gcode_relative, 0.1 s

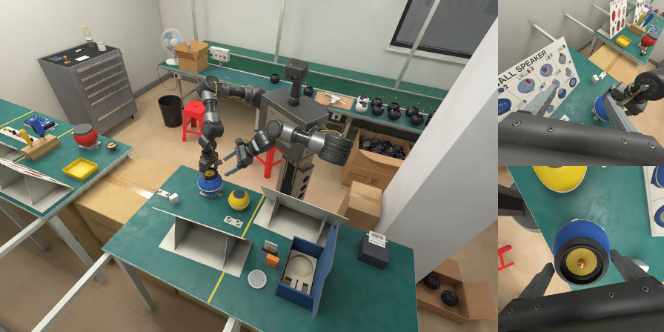R 543 -79 158, 0 0 -100, 92 39 0, 104. L 564 123 381, 67 -38 -64, -50 -87 0, 88. Base. Camera 1003 799 1140, -47 -56 -68, -80 60 5

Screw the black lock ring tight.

T1 G91 G1 X0.0 Y0.0 Z0.0 A0.0 B0.0 C0.1 S64.0
T2 G91 G1 X0.0 Y0.0 Z0.0 A0.0 B0.0 C0.0 S88.8
